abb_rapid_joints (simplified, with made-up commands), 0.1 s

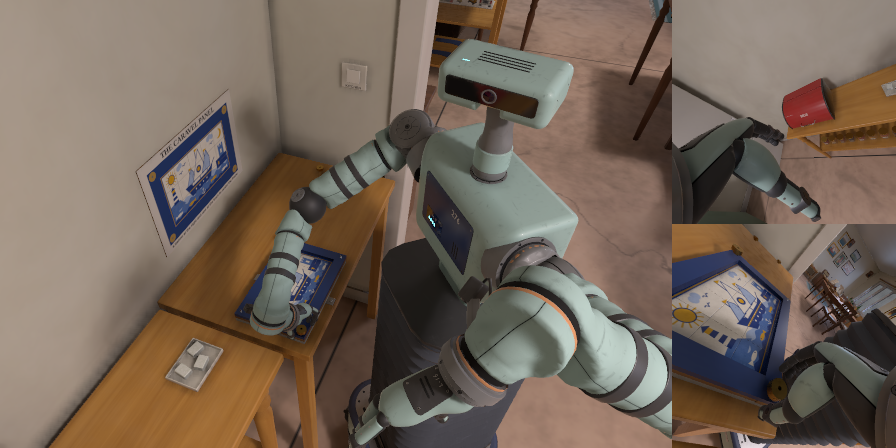R joints 59 18 -71 69 134 -141 -93, 375 -90 47, 0 0 -100, -87 -50 0, 49, tips 13 9 105, 18 70 106, 3 71 105. L joints -12 114 54 95 141 -106 55, 378 416 575, 0 0 -100, -100 0 0, 81, tips 13 10 103, 18 -89 104, 3 -90 105. Torso joints 332. Base. Camera 511 601 1092, -23 -68 -70, -95 31 0
T_ROB_R: MoveAbsJ [58.6,18.4,-70.9,69.3,134.1,-140.6,-92.9], v10, fine, tool0;
T_ROB_R: g_MoveTo 49.3;
T_ROB_R: Set_thumb [12.7,8.5,104.8];
T_ROB_R: Set_index [17.6,70.2,105.6];
T_ROB_R: Set_middle [3.4,70.6,105.4];
T_ROB_L: MoveAbsJ [-12.3,114.2,53.6,95.4,140.5,-105.6,55.2], v10, fine, tool0;
T_ROB_L: g_MoveTo 80.6;
T_ROB_L: Set_thumb [12.7,10.4,103.3];
T_ROB_L: Set_index [17.8,-89.1,104.2];
T_ROB_L: Set_middle [3.4,-89.6,105.2];
Set_torso [332.1];
Set_base [0.0,0.0,0.0];

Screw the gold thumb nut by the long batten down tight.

T_ROB_R: MoveAbsJ [58.5,18.3,-70.9,69.2,133.8,-140.6,-93.0], v10, fine, tool0;
T_ROB_R: g_MoveTo 43.4;
T_ROB_R: Set_thumb [12.7,12.5,104.8];
T_ROB_R: Set_index [17.6,66.2,105.6];
T_ROB_R: Set_middle [3.4,65.6,105.4];
T_ROB_L: MoveAbsJ [-12.2,114.2,53.6,95.4,140.5,-105.7,55.2], v10, fine, tool0;
Set_base [0.1,0.0,0.0];
